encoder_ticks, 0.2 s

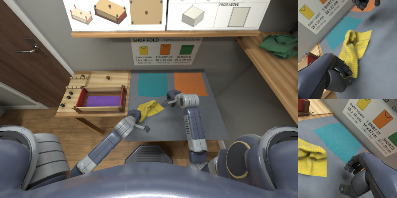R joints 23 -3 -29 108 3 -68 -7, 438 -142 92, 0 0 -100, 98 20 0, 40, tips 14 19 124, 21 74 125, 4 74 125, -12 75 122, -28 77 109. L joints -51 -22 12 110 -16 -56 35, 333 73 32, 0 -1 -100, -98 21 0, 5, tips 15 -40 124, 22 -58 126, 4 -61 126, -13 -61 122, -30 -62 111. Torso joints 660. Base. Head 0 60. Camera 98 0 724, 50 0 -87, 0 -100 0
2310,2014,1721,3274,2078,1269,1972,40,14,19,124,21,74,125,4,74,125,-12,75,122,-28,77,109,1463,1798,2180,3295,1869,1413,2446,5,15,-40,124,22,-58,126,4,-61,126,-13,-61,122,-30,-62,111,660,0,0,2048,2049,2731

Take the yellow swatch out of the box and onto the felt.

2310,2014,1721,3275,2078,1269,1972,40,15,19,124,21,74,125,4,75,125,-13,75,122,-27,76,109,1466,1807,2188,3330,1883,1374,2420,44,15,-17,124,21,-77,124,4,-74,125,-13,-70,122,-28,-76,109,660,0,0,2048,2048,2731
